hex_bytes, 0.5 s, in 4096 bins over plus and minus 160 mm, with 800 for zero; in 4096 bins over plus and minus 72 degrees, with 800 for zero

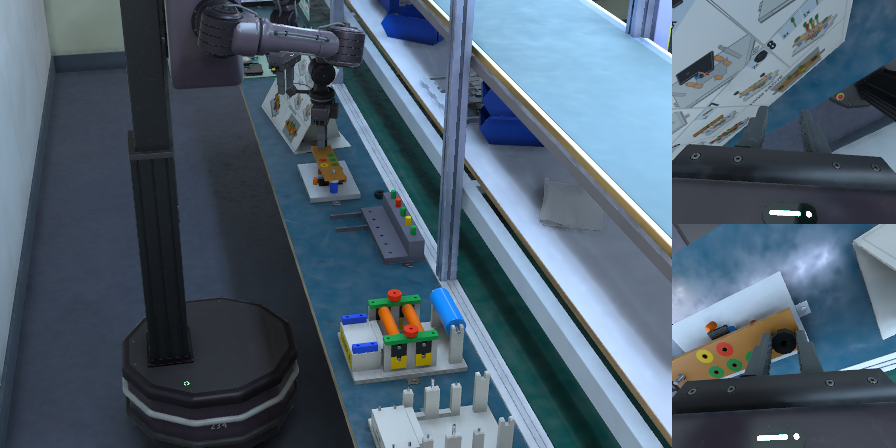R -40 1145 2586, 0 100 0, 14 0 99, 28. L -152 1081 2837, 0 100 0, -48 0 -88, 37. Base. Camera 1238, 0 48 88, 100 0 0

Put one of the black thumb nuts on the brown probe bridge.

8038048047FE7FEE32FFF800800800800800800A8C800800800
